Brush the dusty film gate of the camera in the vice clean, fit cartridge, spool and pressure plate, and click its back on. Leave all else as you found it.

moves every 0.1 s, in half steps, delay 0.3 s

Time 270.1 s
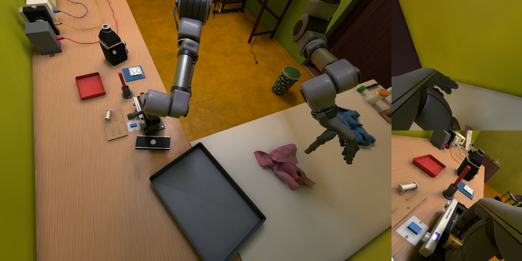C560 R473657358500600499462500593026t515525624i522566626m505567625r488542556l472539551e512572401 L627623306503587450406520528096t515512623i526395624m505394625r484394622l460398603e623589418

R489480503500494500500
R476474508500486503500
R464478512502472504500t500502500i500502500m500501500r500499504l500499504
R458484513503464506500t500504500r500499505
R455490513502460507500r500500507l500499506
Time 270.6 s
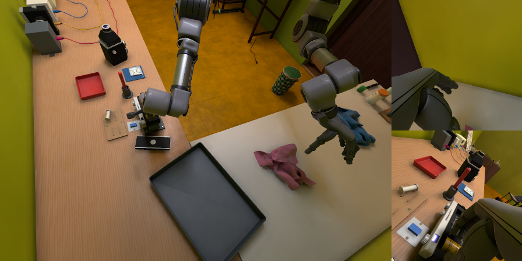C560 R472654358499600499460500591033t515520624i522568626m505568625r488542556l472539551e511576405 L627623306503587450406520528096t515512623i526395624m505394625r484394622l460398603e623589418

R452494513502462507500r500499506l500499505
R452498515502460507500r500499505
R452498513502460507500
R454500514499462507500l500500501
R452502515499462507500r500500501
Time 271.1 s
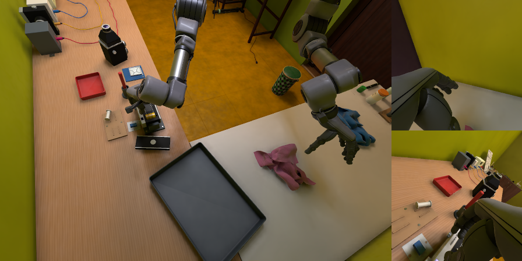C560 R460651362494600500432496573031t515524624i522570626m505569625r489541564l473538558e509583417 L627623306503587451406520528096t515512623i526395624m505394625r484394622l460398603e623589418

R452504515499462507500
R454506514497462506500
R454506514497462506500
R452506515497460506500
R454508514496462507500
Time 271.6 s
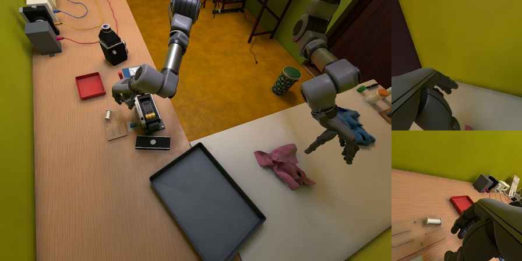C560 R447651365489599497411491545030t515524624i522570626m505569625r489540566l473538559e504587431 L627624306503587451406520528096t515512623i526395624m505394625r484394622l460398603e623589418

R452510515496460507500
R452510515496462504500
R457510514496466504500
R465510511496472504500
R480510506497482503500
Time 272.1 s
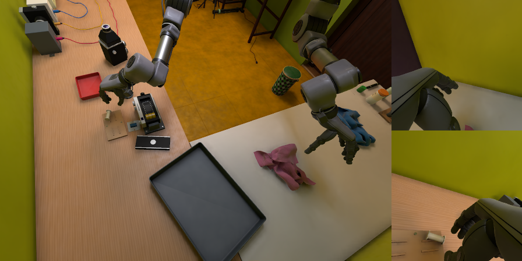C560 R435653369486599490401487511030t515524624i522570626m505569625r489540566l473538559e496589445 L627623306503587450406520528096t515512623i526395624m505394625r484394622l460398603e623589417

R492504503
hold
hold
R500500500500500500500
R498506496501500499500
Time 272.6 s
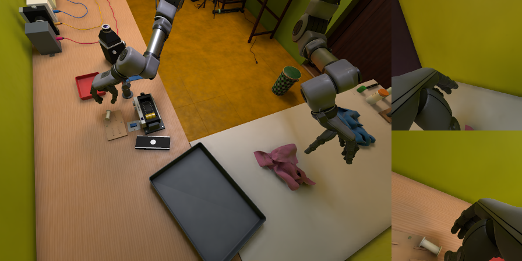C560 R428655371486598486401485494030t515524624i522570626m505569625r489540566l473538559e492588451 L627623306503587450406520528096t515512623i526395624m505394625r484394622l460398603e623589418

R495514487505500494500
R494526475511500488500
R490538461516500483500
R490544461516500483500
R493542469514500485500
R497538486510500493500
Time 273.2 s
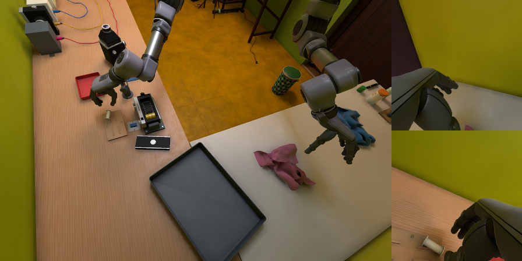C560 R427659367491599491401491493030t515524624i522570626m505569625r489540566l473538559e492586439 L627624306503587450406520528096t515512623i526395624m505394625r484394622l460398603e623589418

R498528496
R500518500
hold
R500502500
hold
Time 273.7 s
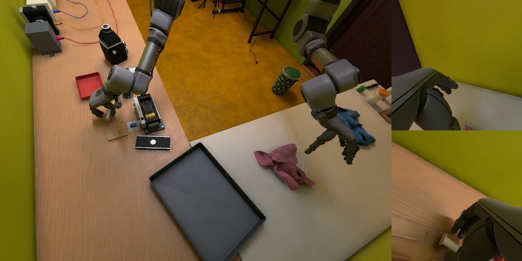C560 R426669362500600500400500493030t515524624i522570626m505569625r489540566l473538559e491581423 L627623306503587450406520528096t515512623i526395624m505394625r484394622l460398603e623589418

hold
R500500500
Ri500496499m500498500
Rt500504500i499493499m500495500
hold
Ri500496500m500495500
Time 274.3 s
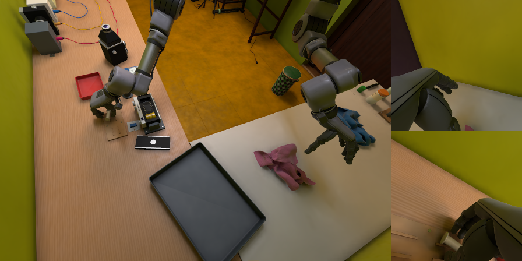C560 R426670362500600500400500493030t515524624i522569626m505569625r489540566l473538559e491581423 L627623306503587450406520528096t515512623i526395624m505394625r484394622l460398603e623589418

Rt499503500i500496500m500495500
Rt499503500i500496500m500495500
Rt500503500i500496500m500495500
Rt500504500i500496500m500495500
Rt500504500i500496500m500495500
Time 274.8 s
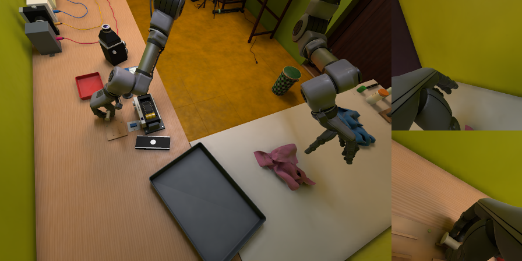C560 R426670362500600500400500493017t515529624i522561625m505561625r489540566l473538559e491581423 L627623306503587450406520528096t515512623i526395624m505394625r484394622l460398603e623589418

Rt500501500i500495500m500495500
Rt500502500i500499500m500499499
Rt501507498i500498499m500498498r500500498l500500499
R500498500t501510497i500498498m500497497r500500497l500500497
R501484501500494500500m500496498
